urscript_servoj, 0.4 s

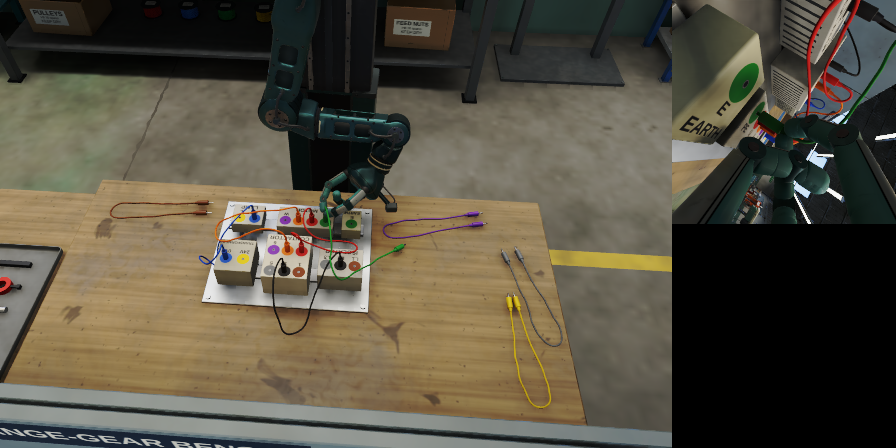R joints -90 -21 109 -23 -109 134, 216 35 923, 65 -68 -34, 20 -27 94, 16, tips 0 30 107, 8 5 149, -9 5 150. Torso joints 806. Base. Camera 1019 159 1866, -63 -8 -77, -13 99 0
servoj([-1.5681, -0.3612, 1.9072, -0.4007, -1.8991, 2.3402])
rq_move(227)
set_thumb([0.000, 0.030, 0.107])
set_index([0.008, 0.005, 0.149])
set_middle([-0.009, 0.005, 0.150])
set_torso([0.806])
set_base([0.000, 0.000, 0.0000])

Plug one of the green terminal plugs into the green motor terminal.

servoj([-1.5685, -0.3610, 1.9066, -0.3998, -1.8980, 2.3407])
set_thumb([0.000, 0.029, 0.105])
set_index([-0.009, -0.005, 0.137])
set_middle([0.008, -0.005, 0.137])
set_base([0.000, 0.000, 0.0002])
